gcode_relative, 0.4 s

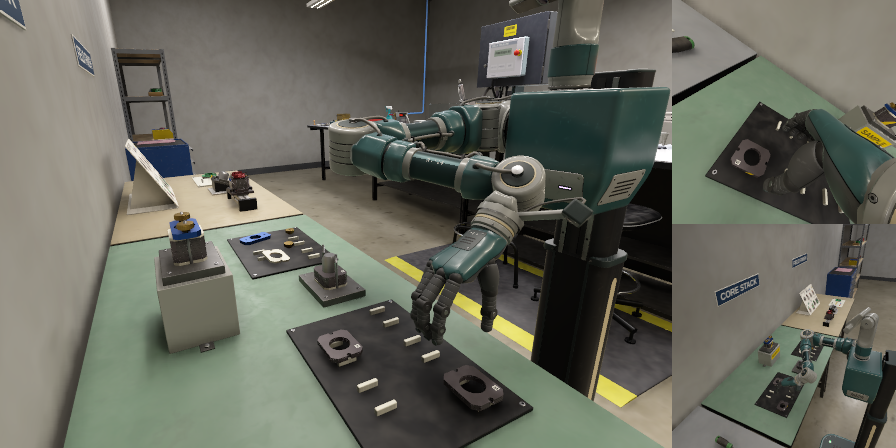R 426 134 88, 14 12 -98, 99 -3 14, 80, tips 15 -1 125, 21 94 125, 4 94 125, -13 95 121, -27 94 107. Base. Camera 781 460 390, -43 -85 -31, -89 46 -3

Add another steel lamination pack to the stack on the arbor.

G91 G1 X-1.0 Y5.7 Z-1.6 A0.4 B0.2 C-0.1 S80.9
